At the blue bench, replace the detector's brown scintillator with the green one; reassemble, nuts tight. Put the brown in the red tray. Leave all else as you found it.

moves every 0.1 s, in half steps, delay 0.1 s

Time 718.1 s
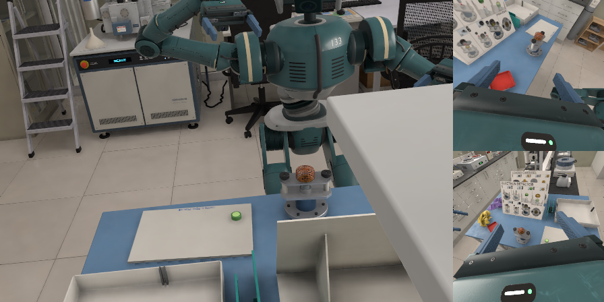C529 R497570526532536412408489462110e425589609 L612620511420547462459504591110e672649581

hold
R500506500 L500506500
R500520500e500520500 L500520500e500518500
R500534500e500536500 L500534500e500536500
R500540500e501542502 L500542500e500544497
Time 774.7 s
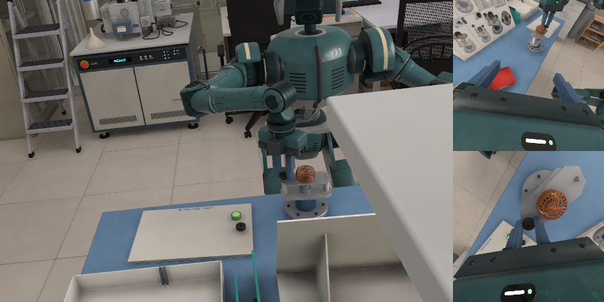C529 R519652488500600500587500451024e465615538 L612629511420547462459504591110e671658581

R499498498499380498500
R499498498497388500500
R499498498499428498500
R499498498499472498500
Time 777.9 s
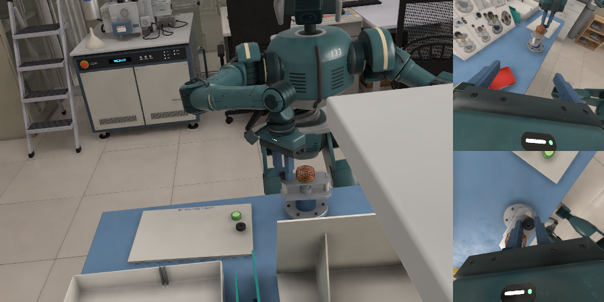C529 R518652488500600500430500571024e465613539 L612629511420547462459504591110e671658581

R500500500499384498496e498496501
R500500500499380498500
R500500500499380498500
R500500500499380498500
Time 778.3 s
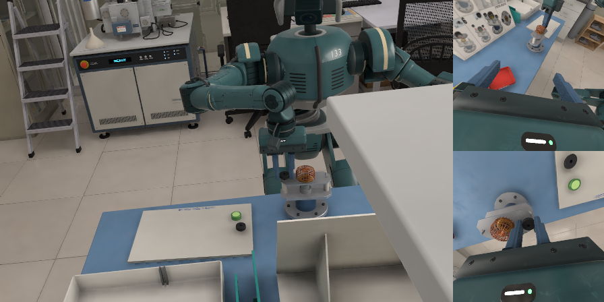C529 R519652488500600500400500496024e465612539 L612629511420547462459504591110e671658581

R498500501499380498500
R498500501499380498500
R498500501499380498500
R497500500500382500500
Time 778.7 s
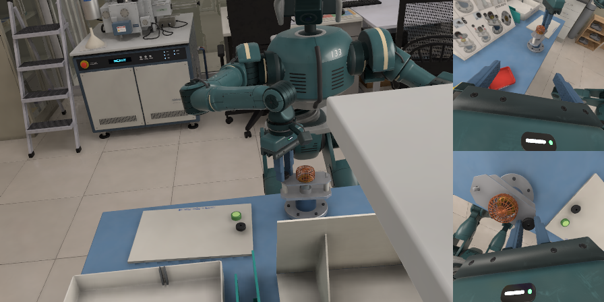C529 R519652488500600500438500421024e465613539 L612629511420547462459504591110e671658581

R497500500500380500500
R497500500498380501500
R497500500497380500500
R497500500499382498500
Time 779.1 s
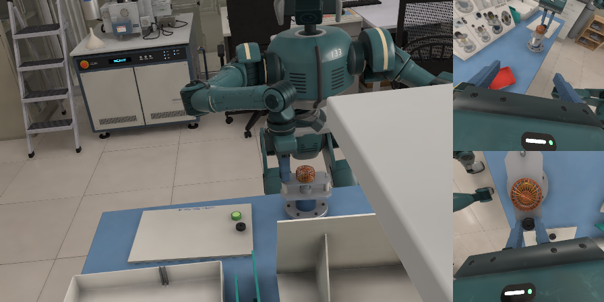C529 R519652488500600500520500402024e465614538 L612629511420547462459504591110e671658581

R497500497499382498500
R497500497498380501500e498496501
R497498497497380500500
R497498497497380500500
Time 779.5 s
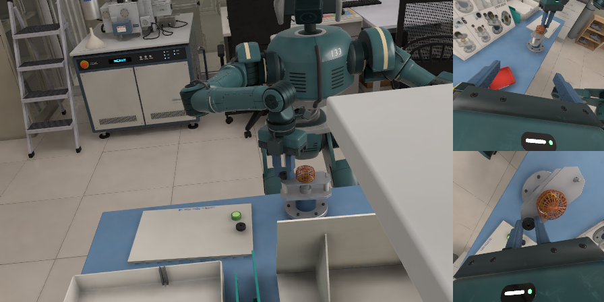C529 R519652488500600500587500452024e465614538 L612629511420547462459504591110e671658581

R499498498497382500500
R499498498497388500500
R499498498499428498500
R499498498500472500500
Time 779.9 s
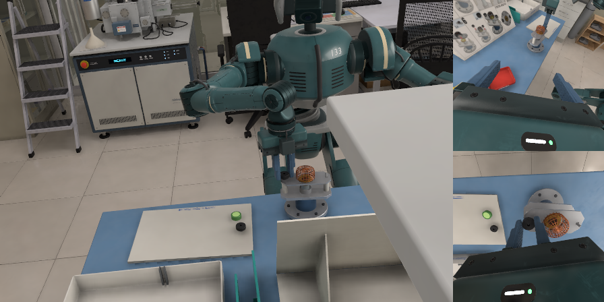C529 R519652488500600500595500530024e465615538 L612629511420547462459504591110e671658581

hold
hold
R499498498500514500515
R499498498500530500506
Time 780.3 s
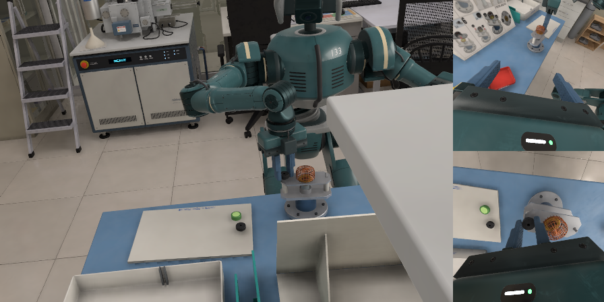C529 R519652488500600500594500534024e465615538 L612629511420547462459504591110e671658581

R500500500500566500500
R501500502500598500500
R500502500501616502500
R500500500501618502500
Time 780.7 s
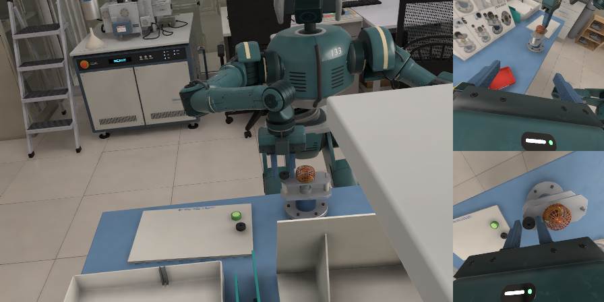C529 R518652488500600500598500481030e465615538 L612629511420547462459504591110e671658581

R502500499501618502500
R500500500500618500500e497494503
R500500500500618500500
R500500500502618499500
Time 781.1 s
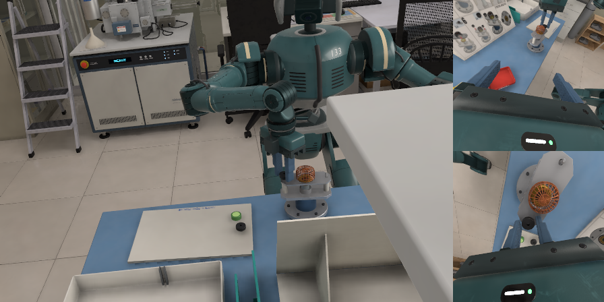C529 R518652488500600500550500413030e465614538 L612629511420547462459504591110e671658581

R500500500502618499500
R500502500501620502500
R500500500501620502500
R500500500501618502500
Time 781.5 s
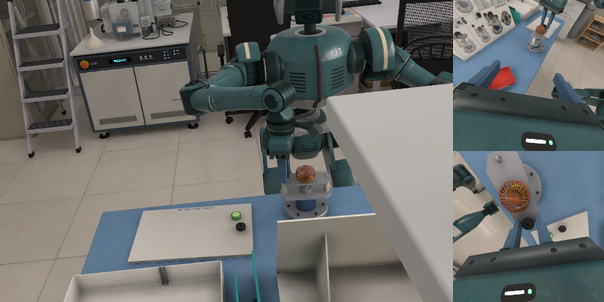C529 R518652488500600500467500406030e465614539 L612629511420547462459504591110e671658581

R500500500500618500500
R500500500500618500500
R500500500501618502500
R500500500501618502500e500490503
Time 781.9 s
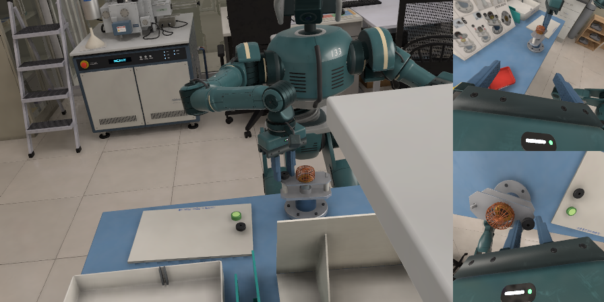C529 R518652488500600500407500463030e465614539 L612629511420547462459504591110e671658581

R500500500501618502500
R500500500500620500500
R500500500502618499500
R500500500502610499491
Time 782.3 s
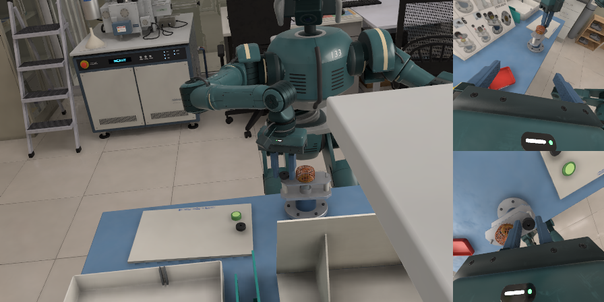C529 R518652488500600500411500546030e465612539 L612629511420547462459504591110e671658580

R500500500500564500500
R500500500500506500500
R500500500500444500500
R500500500500404500500
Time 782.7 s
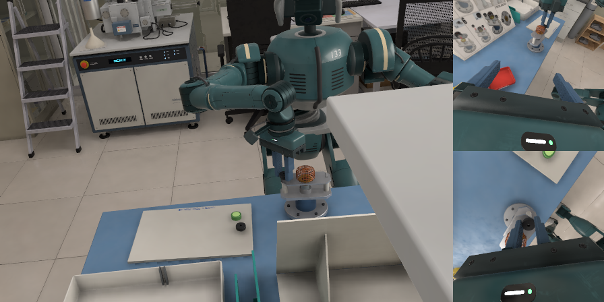C529 R518652488500600500430500571024e465612539 L612629511420547462459504591110e671658580

R500500500500384500496
R500500500499380498500
R500500500499380498500
R500500500497380500500
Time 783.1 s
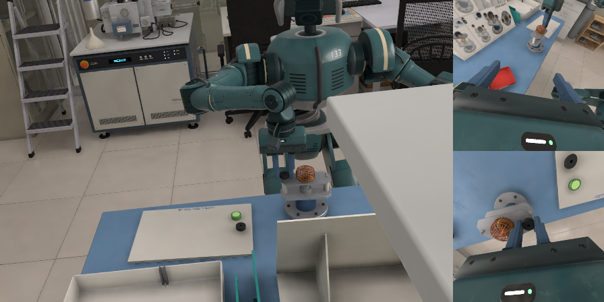C529 R519652488500600500400500496024e465613539 L612629511420547462459504591110e672658580

R498500501499380498500
R498500501499382498500
R498500501499382498500e496496501
R497500500499380498500
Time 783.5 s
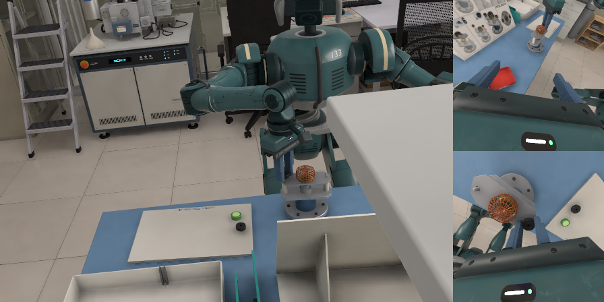C529 R519652488500600500438500422024e465614539 L612629511420547462459504591110e672658580

R497500500500380500500
R497500500498380501500
R497500500497382500500
R497500500497380500500
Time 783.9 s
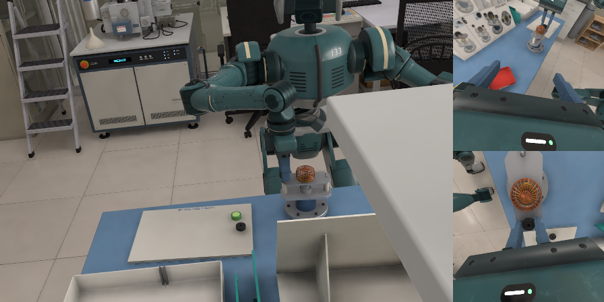C529 R519652488500600500520500402024e465614538 L612629511420547462459504591110e671658581

R497500497498380501500
R497500497498380501500
R497500497499382498500
R497500497499382498500
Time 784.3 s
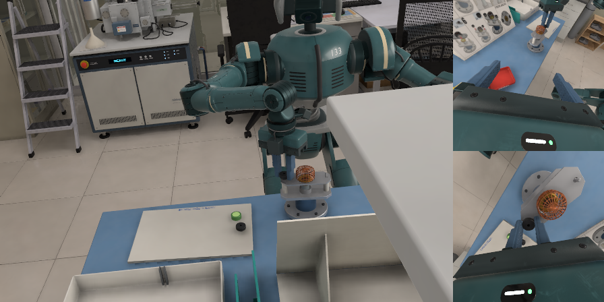C529 R519652488500600500588500452024e465614538 L612629511420547462459504591110e671658581

R499500498499382498500
R499498498497388500500
R500498497497428500500
R500498497499472498500
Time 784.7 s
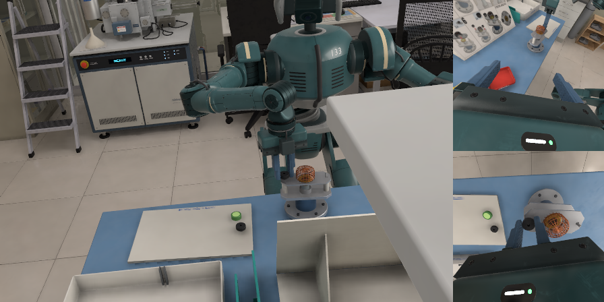C529 R518652488500600500596500530024e465615538 L612629511420547462459504591110e671658581

hold
hold
R500500500500500500500
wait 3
R500500497500512500514
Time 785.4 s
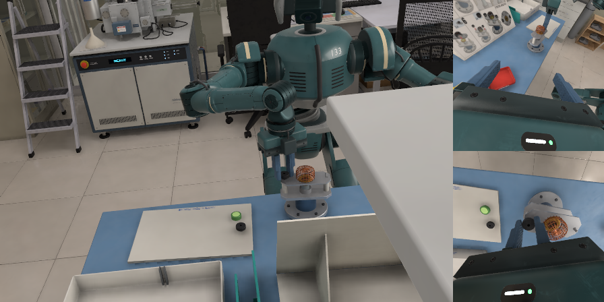C529 R518652488500600500594500535024e465615538 L612629511420547462459504591110e671658581

R500500497500530500505
R502500499500566500500
R500500500500598500500
R500500500500614500500
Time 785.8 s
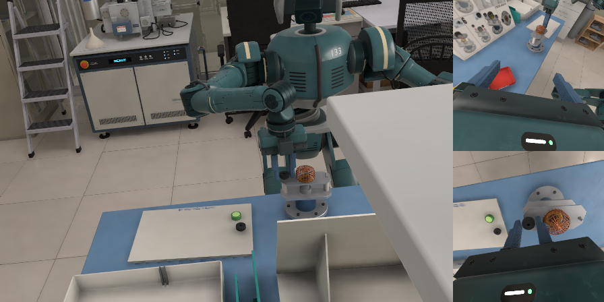C529 R519652488500600500600500502029e465615538 L612629511420547462459504591110e671658581

R500500500501618502500
R500500500501618502500
R500500500501618502500
R500500500500620500500
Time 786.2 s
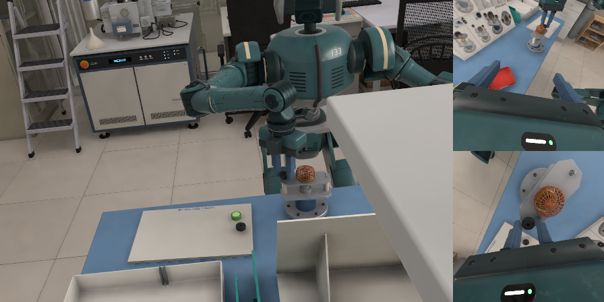C529 R519652488500600500568500426029e465615538 L612629511420547462459504591110e671658581

R500500500500620500500
R500500500500618500500
R500500500502618499500
R500500500502618499500
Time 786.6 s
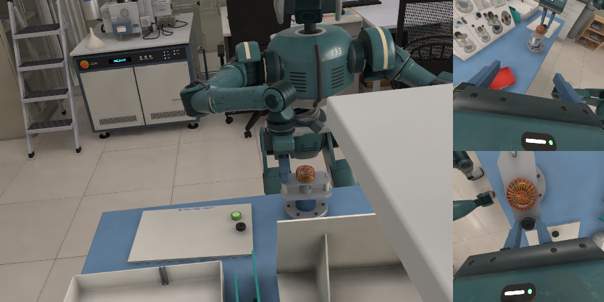C529 R519652488500600500488500401029e465615538 L612629511420547462459504591110e671658581

R500500500501618502500
R500500500501618502500
R500500500501618502500
R500500500500618500500
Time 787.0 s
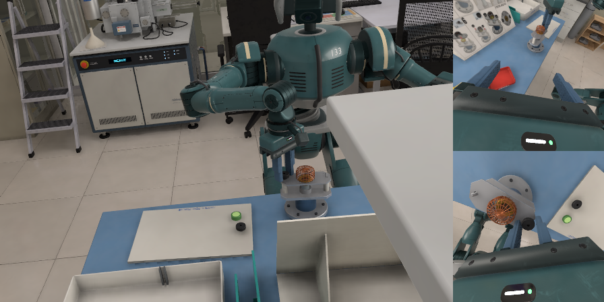C529 R518652488500600500417500444029e465615538 L612629511420547462459504591110e671658581

R500500500500618500500e500490500
R500500500501620502500
R500500500503620500500
R500500500500618500500
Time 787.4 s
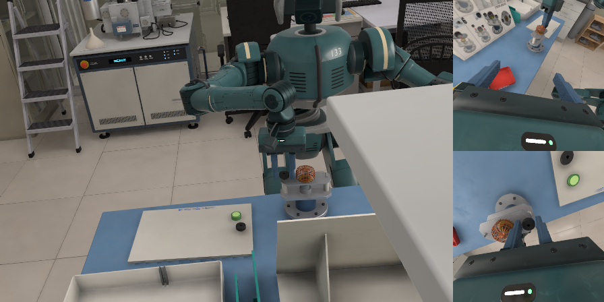C529 R519652488500600500404500527029e465614538 L612629511420547462459504591110e671658581

R498502501500608500491
R498500501501562502500
R500500500500506500500
R500500500500446500500
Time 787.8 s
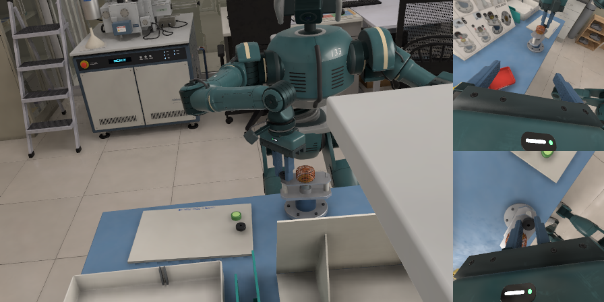C529 R518652488500600500435500576024e465614539 L612629511420547462459504591110e671658581

R500500500500404500500
R500500500500384500500
R500500500499382498500
R500500500499380498500
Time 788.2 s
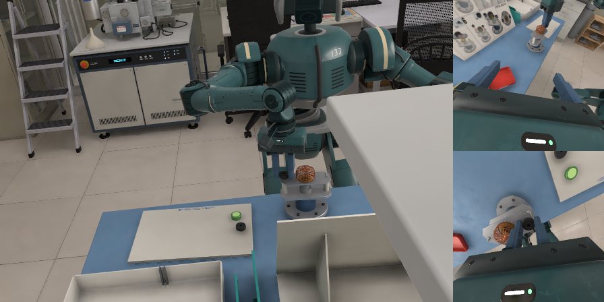C529 R518652488500600500402500518024e465614538 L612629511420547462459504591110e671658581

R500500500499380498500
R500500500499380498500
R500500500499380498500
R500500500499380498500
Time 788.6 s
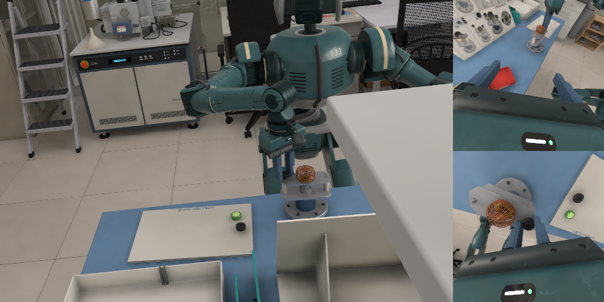C529 R519652488500600500423500437024e465615538 L612629511420547462459504591110e671658581

R499500498499382498500
R499500498499380498500
R499500498497380500500
R499500498497380500500
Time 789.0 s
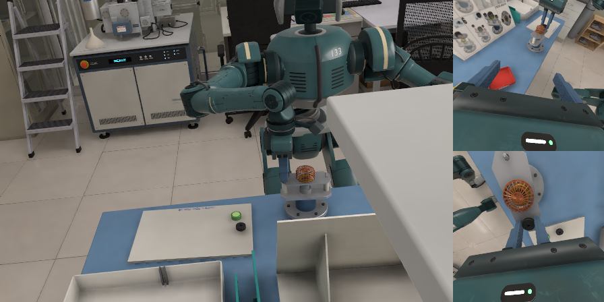C529 R519652488500600500498500400024e465615538 L612629511420547462459504591110e671658581

R499498498499382498500
R499498498499382498500
R499498498497380500500e500490500
R499500498497380500500
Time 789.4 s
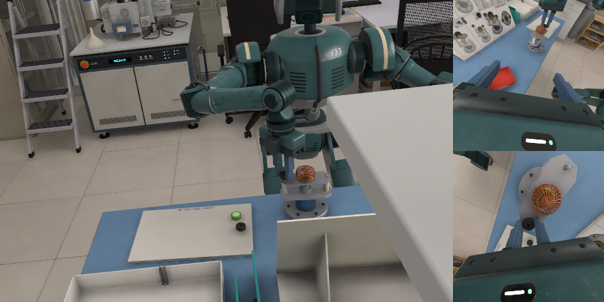C529 R519652488501600500575500433024e465615538 L612629511420547462459504591110e671658581

R499500498498380501500
R499500498500380500500
R499498498499388498500
R500498500499430498500
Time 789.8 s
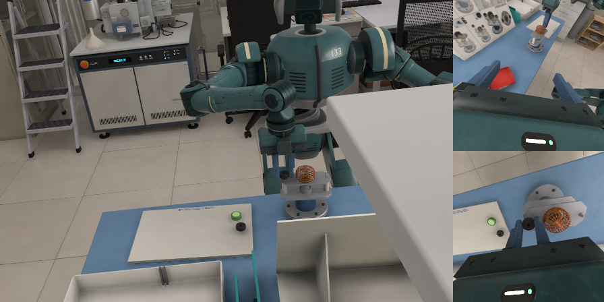C529 R518652488500600500599500514024e465615538 L612629511420547462459504591110e671658581

R500500500498474501500
hold
hold
hold
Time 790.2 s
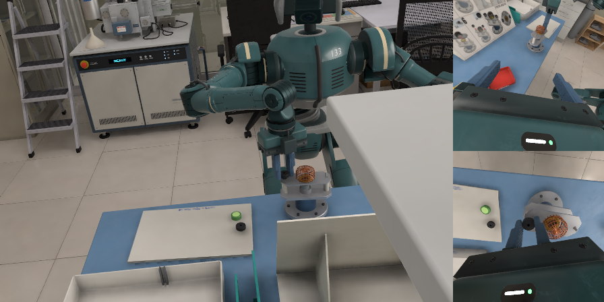C529 R518652488500600500594500534024e465615538 L612629511420547462459504591110e671658581

R500496500
R500492500
R500490500
R502490499
R502490499
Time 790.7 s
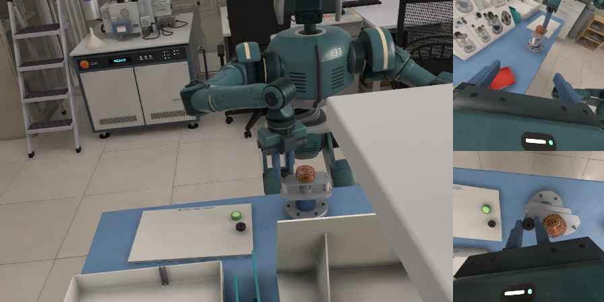C529 R518650488500600500594500534024e465614538 L612629511420547462459504591110e671658581

R500490500
hold
hold
hold
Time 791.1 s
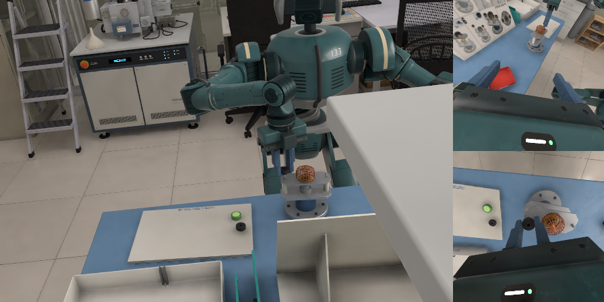C529 R518649488500600500594500534024e466613538 L612629511420547462459504591110e671658581

R492484497500520500500e495480504
R481470493500544500500e494468505
R468478488500570500500e488472511
R461500486502588499500e484496509
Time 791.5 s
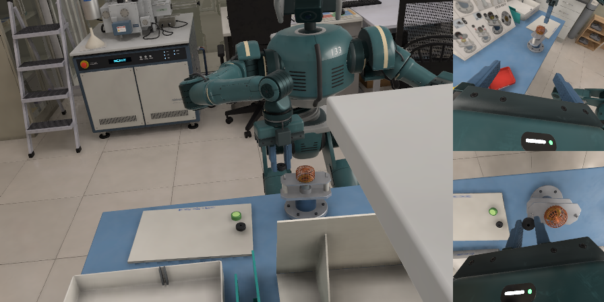C529 R516645487500600500599500514024e465610539 L612629511420547462459504591110e671657581

R456510483502598499500e482506507
R457514484500600500500e481504509
R454520484501600502500
R456524483501600502500
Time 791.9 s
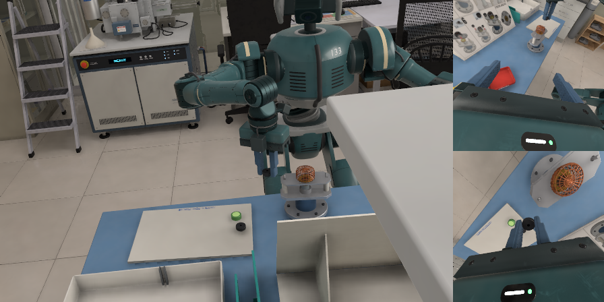C529 R507647484500600500584500446024e461610541 L612629511420547462459504591110e671658581

R457528484501600502500
R457528484500600500500
R457528484500600500500
R457530484500600500500
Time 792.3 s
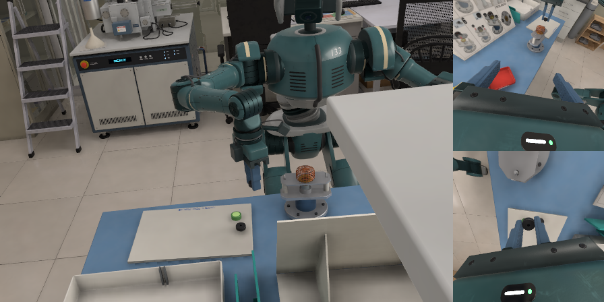C529 R498653480500600500527500404024e458612542 L612629511420547462459504591110e671658581

R457530484501600502500
R457528484501602502500
R457528484500602500500
R457528484500600500500
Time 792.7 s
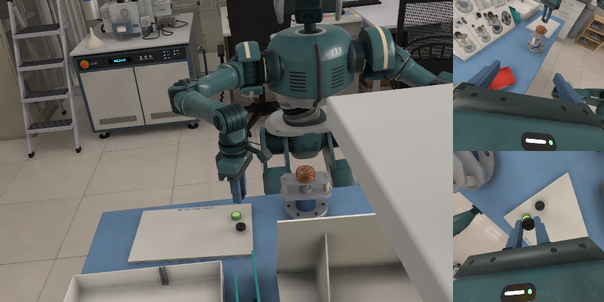C529 R489659477500600500455500411024e456615544 L612629511420547462459504591110e671658581

R456530483500600500500
R457530484501600502500
R458528486501596502500
R463530485500588500500
